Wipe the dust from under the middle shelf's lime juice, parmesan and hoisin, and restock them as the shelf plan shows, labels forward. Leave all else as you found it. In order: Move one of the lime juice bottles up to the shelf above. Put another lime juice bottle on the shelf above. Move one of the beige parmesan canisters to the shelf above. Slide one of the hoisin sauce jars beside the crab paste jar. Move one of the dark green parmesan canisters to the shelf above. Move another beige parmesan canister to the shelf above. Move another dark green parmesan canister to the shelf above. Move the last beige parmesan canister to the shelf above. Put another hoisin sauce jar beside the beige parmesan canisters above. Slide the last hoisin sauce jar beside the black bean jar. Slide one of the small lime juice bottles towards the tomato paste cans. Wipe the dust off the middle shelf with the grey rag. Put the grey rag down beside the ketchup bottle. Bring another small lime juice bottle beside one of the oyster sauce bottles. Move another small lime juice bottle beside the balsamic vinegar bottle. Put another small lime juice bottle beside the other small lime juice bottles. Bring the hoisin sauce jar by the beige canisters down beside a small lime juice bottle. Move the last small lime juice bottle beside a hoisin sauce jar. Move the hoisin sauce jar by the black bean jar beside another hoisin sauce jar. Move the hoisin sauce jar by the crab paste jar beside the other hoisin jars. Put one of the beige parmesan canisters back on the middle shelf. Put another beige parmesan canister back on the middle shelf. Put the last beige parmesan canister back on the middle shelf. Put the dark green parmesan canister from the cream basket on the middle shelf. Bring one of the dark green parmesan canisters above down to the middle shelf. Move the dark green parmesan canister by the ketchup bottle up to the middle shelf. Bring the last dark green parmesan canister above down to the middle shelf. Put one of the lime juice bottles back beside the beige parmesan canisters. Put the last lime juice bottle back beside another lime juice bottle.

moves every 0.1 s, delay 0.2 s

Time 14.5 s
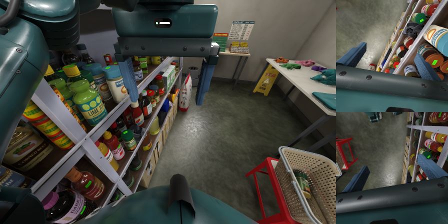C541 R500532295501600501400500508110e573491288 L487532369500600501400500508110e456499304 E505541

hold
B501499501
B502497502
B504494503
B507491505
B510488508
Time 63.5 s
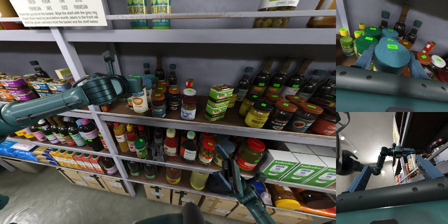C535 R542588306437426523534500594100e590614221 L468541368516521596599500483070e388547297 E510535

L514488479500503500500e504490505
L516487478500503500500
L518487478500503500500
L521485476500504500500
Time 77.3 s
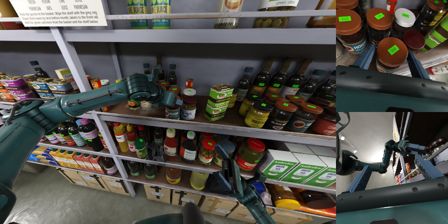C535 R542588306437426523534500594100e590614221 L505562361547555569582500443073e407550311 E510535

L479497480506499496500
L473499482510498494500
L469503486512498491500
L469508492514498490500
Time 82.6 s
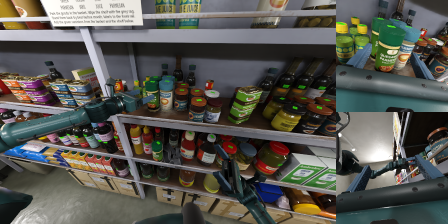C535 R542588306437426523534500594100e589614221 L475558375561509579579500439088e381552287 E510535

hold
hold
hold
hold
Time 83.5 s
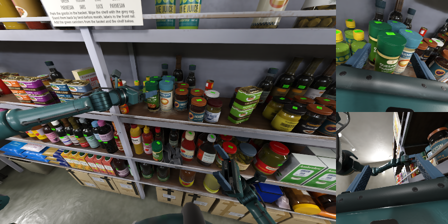C535 R542588306437426523534500594100e589614221 L478556380565516575576500435091e384545292 E510535

L506493509498505502500
L502496506
hold
hold
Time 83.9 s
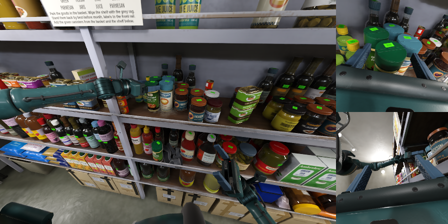C535 R542588306437426523534500594100e589614221 L481552384569520569571500429091e388533296 E510535

L500500500500500500460
L500500500500500500460
L500500500500500500460
L500500499500500500460
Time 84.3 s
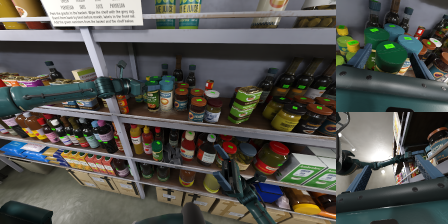C535 R542588306437426523534500594100e589614221 L481553384569520569571500429078e388533296 E510535

L500500499500500500460
L500500500499500500490
L500499500499500500490
L498495499500500501490
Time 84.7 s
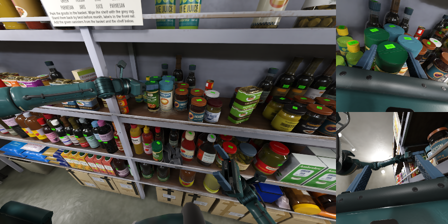C535 R542588306437426523534500594100e590614221 L481553384569520569571500430066e388533296 E510535

L495489499
L496481499
L499477500
L500478500
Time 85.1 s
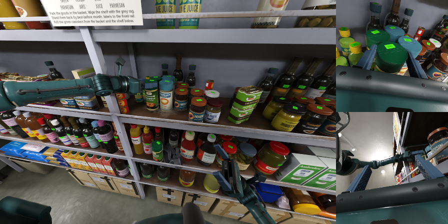C535 R542588306437426523534500594100e590614221 L479549384569521569571500429066e388527294 E510535

L500482500
L499490500
hold
L500499500
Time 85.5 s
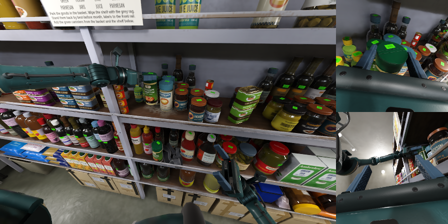C535 R542588306437426523534500594100e589614221 L479541384569521569571500429066e390518292 E510535

hold
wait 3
L501499499
hold
hold
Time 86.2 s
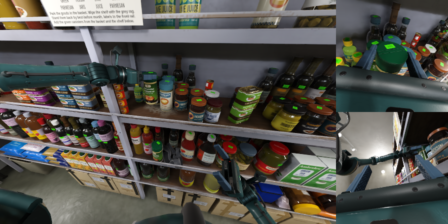C535 R542588306437426523534500594100e590614221 L479541384569521569571500430066e390518292 E510535

hold
L500499491500499499500
L501497482500497499500
L501493474500496500500
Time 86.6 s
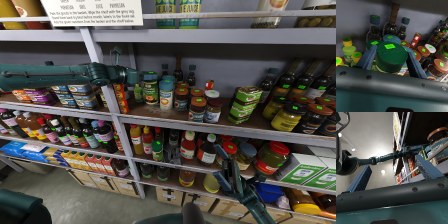C535 R542588306437426523534500594100e589614221 L480541382569521570571500430066e389520292 E510535

L504488468501497500500
L508481463501498500500
L511475460500498500500
L514470460
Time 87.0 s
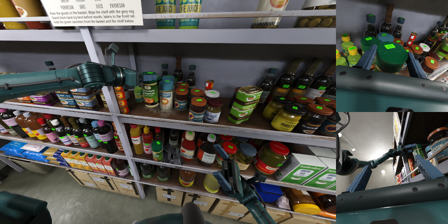C535 R542588306437426523534500594100e590614221 L481536369565521574575500434066e383526287 E510535

L515467462
L516465465
L516463467
L517462469500501500500
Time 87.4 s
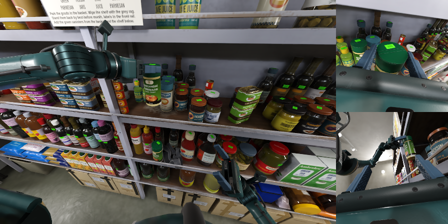C535 R542588306437426523534500594100e590614221 L488522352564521574576500435066e383520285 E510535

L516462472501502500500
L516462476e511475496
L515464479500501499500e512475496
L514468482500501499500e512478497
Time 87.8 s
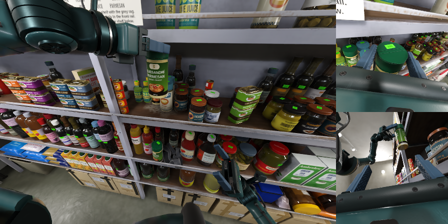C535 R542588306437426523534500594100e590614221 L495505340565521573575501434066e388509283 E510535

L512471486
L512469488501501500500
L514465488
L517460489500501500500
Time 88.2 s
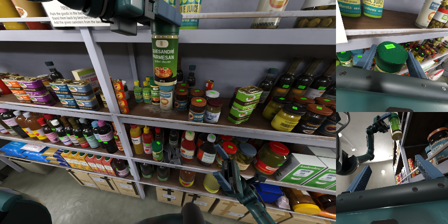C535 R542588306437426523534500594100e590614221 L501492333566521572574500433066e393500282 E510535

L520455490e524475497
L522453493501502499500e527475497
L523453496e530476499
L524456501501501499500e533479501
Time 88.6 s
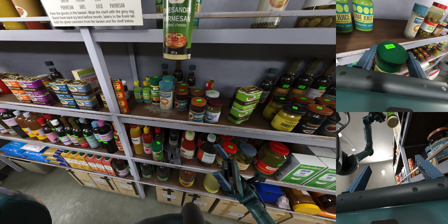C535 R542588306437426523534500594100e589614221 L509473329567521571573500431066e403490282 E510535

L524461505e534482502
L522469509e531487504
L520477512501501499500e527491505
L519483516
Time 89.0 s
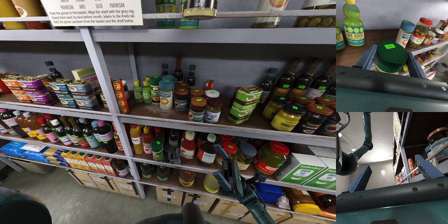C535 R542588306437426523534500594100e589614221 L520456331568521570572500431066e418482283 E510535

L520487520
L524492526
L526497531
L524502531e529503512
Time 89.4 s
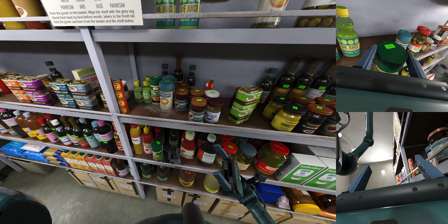C535 R542588306437426523534500594100e590614221 L529450340569520570571500430066e431480287 E510535

L521506529e525504510
L518507526e523506510
L517509526e522508511
L519513529e524510512
